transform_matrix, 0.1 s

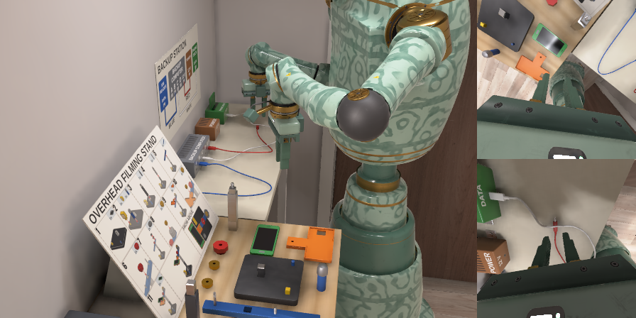R 258 -439 61, 1 0 -100, -100 3 -1, 25. L 338 177 207, 0 0 -100, 0 -100 0, 28. Base. Camera 656 1329 846, -16 -87 -47, -98 19 -1
right matrix: -0.030 -1.000 0.007 0.258 -1.000 0.030 -0.001 -0.439 0.001 -0.007 -1.000 0.061; gripper: 0.025
left matrix: 1.000 0.001 0.002 0.338 0.001 -1.000 -0.004 0.177 0.002 0.004 -1.000 0.207; gripper: 0.028
base: 0.000 0.000 0.000

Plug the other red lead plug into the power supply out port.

right matrix: -0.025 -1.000 0.007 0.260 -0.999 0.025 -0.027 -0.436 0.026 -0.007 -1.000 0.056
left matrix: 1.000 0.002 0.002 0.338 0.002 -1.000 -0.004 0.177 0.002 0.004 -1.000 0.207
